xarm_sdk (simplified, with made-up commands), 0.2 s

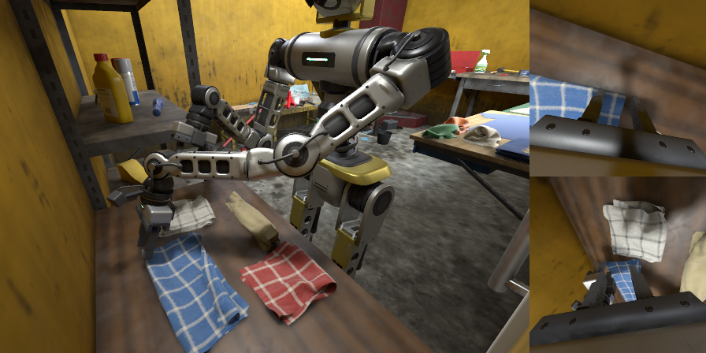R 453 -121 972, 48 21 -85, -87 2 -49, 41. L 594 -17 852, 39 5 -92, 9 -100 -1, 44. Base. Camera 579 518 1269, -45 -76 -46, -85 52 -2
right.set_servo_cartesian([453.3, -120.7, 971.6, -150.0, 11.2, -85.2])
right.set_gripper_position(316)
left.set_servo_cartesian([593.8, -16.5, 852.0, -179.1, -23.0, 4.7])
left.set_gripper_position(340)
base.move(0.0, 0.0, 0.0)

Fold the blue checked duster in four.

left.set_servo_cartesian([593.8, -16.5, 847.5, -179.1, -23.0, 4.7])
